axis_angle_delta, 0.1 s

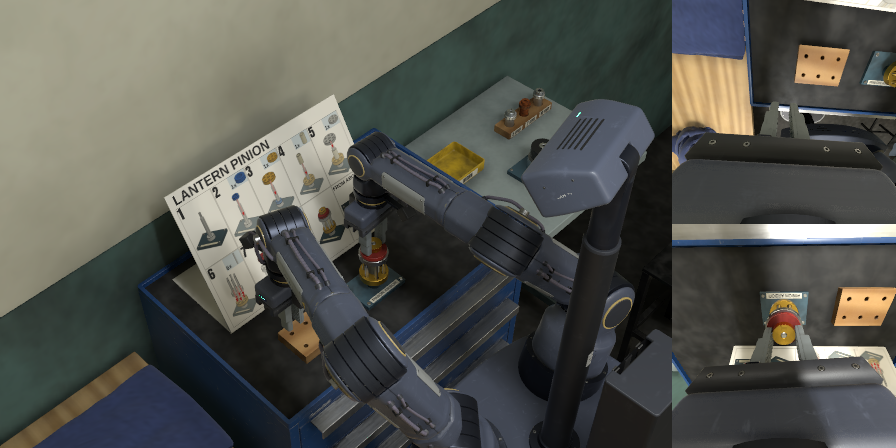R 434 -10 128, 0 -1 -100, -8 100 -1, 31. L 384 240 162, 0 0 -100, -1 -100 0, 15. Base. Camera -466 896 1504, 52 -47 -72, -69 -72 -3

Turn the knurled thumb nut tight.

right position: -0.1 0.0 -0.1; rotation: 0.02 0.42 -0.91 0.5; gripper: 5.0
left position: 0.0 0.0 0.0; gripper: 1.5
base: 0.0 0.0 0.0
